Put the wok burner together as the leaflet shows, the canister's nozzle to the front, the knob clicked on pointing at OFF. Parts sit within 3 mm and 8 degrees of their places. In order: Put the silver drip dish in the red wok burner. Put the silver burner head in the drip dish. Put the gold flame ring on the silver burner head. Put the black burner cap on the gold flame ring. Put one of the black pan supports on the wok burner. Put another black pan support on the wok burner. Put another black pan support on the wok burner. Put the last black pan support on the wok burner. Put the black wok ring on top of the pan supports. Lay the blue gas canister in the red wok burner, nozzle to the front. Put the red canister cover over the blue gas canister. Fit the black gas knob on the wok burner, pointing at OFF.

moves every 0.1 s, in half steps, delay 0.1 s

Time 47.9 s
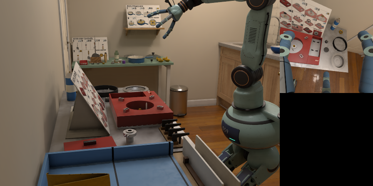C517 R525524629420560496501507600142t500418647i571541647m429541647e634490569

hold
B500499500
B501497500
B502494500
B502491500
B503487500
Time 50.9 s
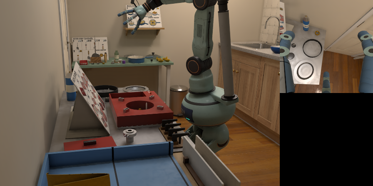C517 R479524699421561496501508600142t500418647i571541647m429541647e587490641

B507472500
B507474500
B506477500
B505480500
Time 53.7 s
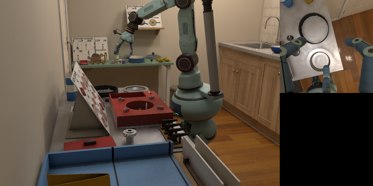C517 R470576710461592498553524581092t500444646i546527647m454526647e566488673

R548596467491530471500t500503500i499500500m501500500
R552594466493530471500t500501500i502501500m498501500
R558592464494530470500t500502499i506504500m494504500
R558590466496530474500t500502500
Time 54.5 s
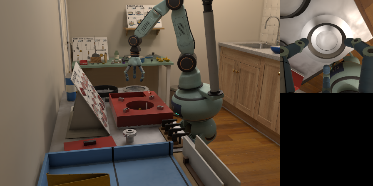C517 R493615697499600500587501550088t500448647i545526646m455526646e553491678

R506520498
R502506499500500500500
hold
hold
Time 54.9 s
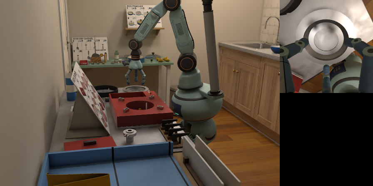C517 R494619696500600500588500548088t500448647i545526646m455526646e549492679

hold
R497514499
R496528499
R496540499
R497544499
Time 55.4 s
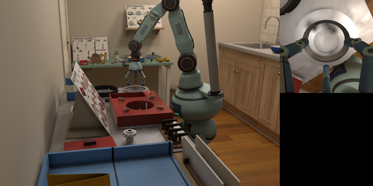C517 R493622696500600500587500548088t500448647i545526646m455526646e546493679

R499540498
R502532499
R503518501
hold
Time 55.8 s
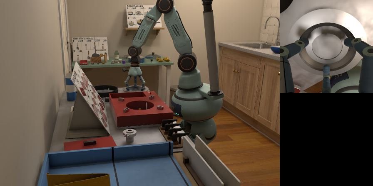C517 R493631696500600500587500548088t500448647i545526646m455526646e538495681

hold
Rt500494500i509505500m491505500
Ri510506500m490506500
Ri509505500m491505500
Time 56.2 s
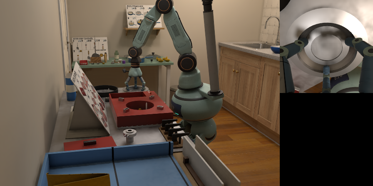C517 R493631696500600500587500549096t500445647i549528647m451528647e538496681

Rt500497500i510506499m491505500
Rt500495500i513507498m489506499
Rt500493499i515507497m485507497
R500502500t500490499i515506497m485506497
Rt500487498i516505497m484505497
Rt500485498
hold
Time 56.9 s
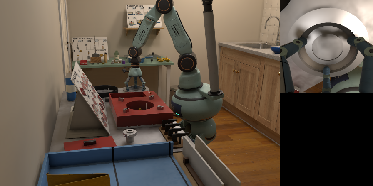C517 R493631696500600500587500548100t500445647i551530647m449530648e538496681

hold
R497490499
R497476499
R499462498
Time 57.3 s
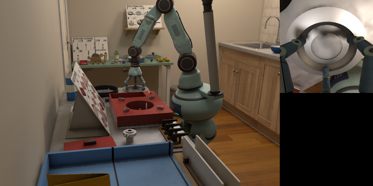C517 R493630696500600500587500549101t500442646i552528647m448528648e539495681

R502452493500496500500
R503438476500484500500
R503426457500472500500
R504432436500466500500
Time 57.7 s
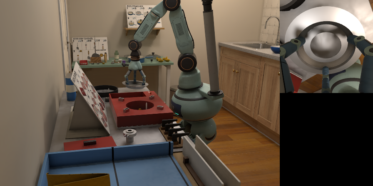C517 R493617692500600500583500556103t500441646i553528647m447528648e548492678

R506448420500464500500
R506466408497464499500
R506480401497466499500
R508490401499466498500
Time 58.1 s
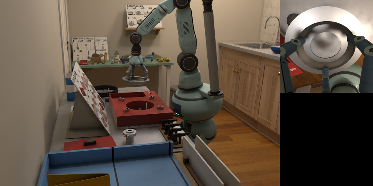C517 R495608677499600501568500573103t500441646i553528647m447528648e561489676

R507492399497466499500
R506494397497468499500
R507494399497468499500
R507494399498468501500
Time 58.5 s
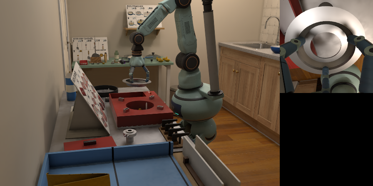C517 R497606652500600501545499589103t500441646i553528647m447528648e561489676

R509494398498468501500
R509494398497468499500
R506494397497468499500
R504496398497468499500
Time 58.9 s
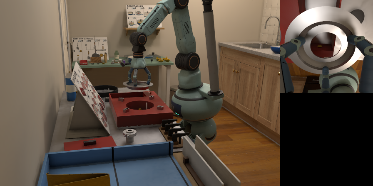C517 R499604631500600501522499598103t500441646i553528647m447528648e556490673

R508496396497468499500
R509494398497468499500
R507494399497468499500
R506494397497468499500
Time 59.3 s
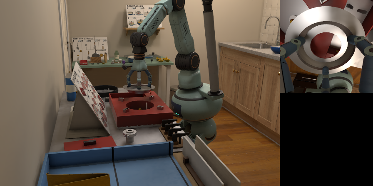C517 R501602608500600501497499600103t500441646i553528647m447528648e549493665

R508496401498468501500
R507502405498470501500
R506508414497472499500
R504518440497480499500
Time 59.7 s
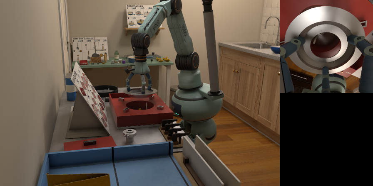C517 R503602587500600501474499597103t500441646i553528647m447528648e544498653

R502524468498490501500
R501518489
hold
hold
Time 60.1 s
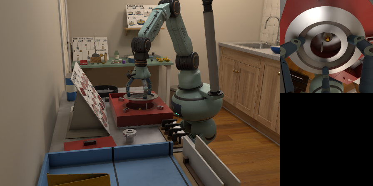C517 R503606581500600500467500595103t500441646i553528647m447528648e541502646

hold
R498504501502500499500
R496510499506500500500
R496518499509500501500
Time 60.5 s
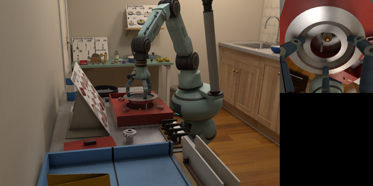C517 R503607581500600501468499595103t500441646i553528647m447528648e541502646

R496524501511500501500
R496528501507500502500
R498530501
R500530500
